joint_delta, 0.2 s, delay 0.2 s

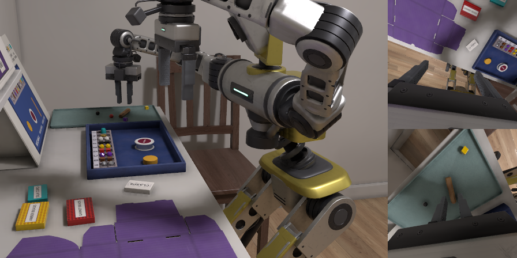R joints 91 95 -73 113 -83 106 -36, 310 -448 60, -1 0 -100, -82 57 1, 26. L joints 145 41 -110 91 -49 107 -130, 378 205 263, 0 0 -100, 0 -100 0, 110. Torso joints 227. Base. Camera 674 960 456, -39 -86 -33, -92 40 2

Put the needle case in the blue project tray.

R488513489504490473499500 B500500500
